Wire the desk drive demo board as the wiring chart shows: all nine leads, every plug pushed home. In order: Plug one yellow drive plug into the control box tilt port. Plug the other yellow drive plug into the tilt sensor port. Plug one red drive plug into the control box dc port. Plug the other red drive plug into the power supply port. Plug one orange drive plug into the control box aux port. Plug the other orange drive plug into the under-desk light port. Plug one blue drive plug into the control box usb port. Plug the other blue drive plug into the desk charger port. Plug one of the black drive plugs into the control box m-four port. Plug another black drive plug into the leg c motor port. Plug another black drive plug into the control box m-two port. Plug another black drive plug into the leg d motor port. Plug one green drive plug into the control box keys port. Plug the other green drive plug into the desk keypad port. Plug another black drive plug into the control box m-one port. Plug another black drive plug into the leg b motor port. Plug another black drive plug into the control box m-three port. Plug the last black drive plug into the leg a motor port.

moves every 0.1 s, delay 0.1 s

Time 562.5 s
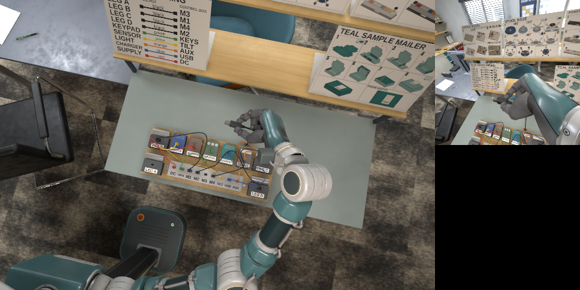C581 R508665285433572519528500596000t515536624i516557625m506545563r490543556l478542551e504682195

hold
hold
hold
hold
hold
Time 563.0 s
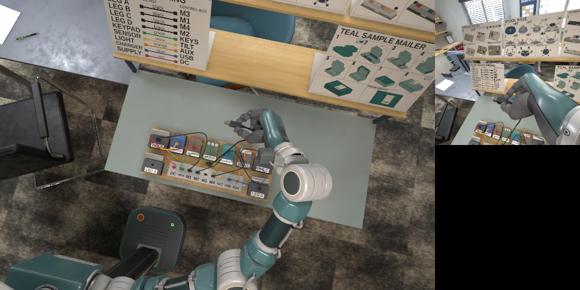C581 R508665285433572519528500596000t515536624i516557625m506545563r490543556l478542551e504682195

hold
hold
hold
hold
hold
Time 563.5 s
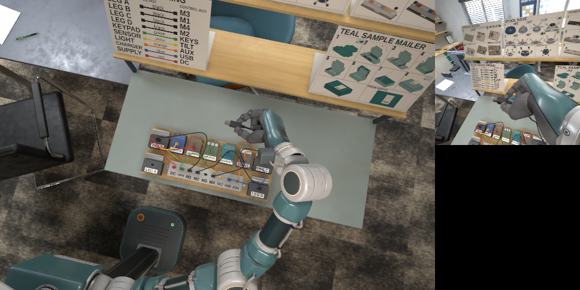C581 R508665285433572519528500596000t515536624i516557625m506545563r490543556l478542551e504682195

hold
hold
hold
hold
hold
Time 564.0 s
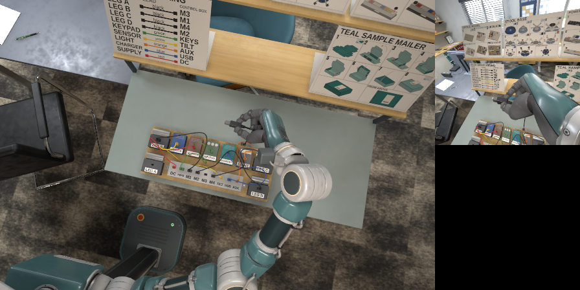C581 R508665285433572519528500596000t515536624i516557625m506545563r490543556l478542551e504682195

hold
hold
hold
hold
hold
